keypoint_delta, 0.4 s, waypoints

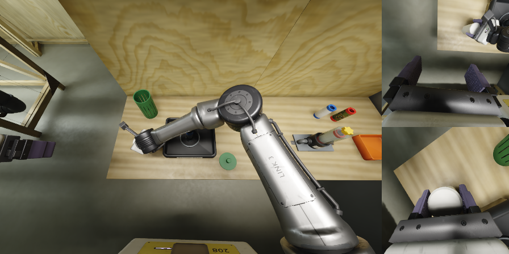R -245 585 180, -52 82 22, 38 0 92, 56. L -404 307 83, 4 97 23, 99 -2 -12, 94. Base. Head 2 66. Camera 715, 0 91 41, 100 0 0

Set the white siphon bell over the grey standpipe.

R501476501503501506498501495 L500500500 B500500500
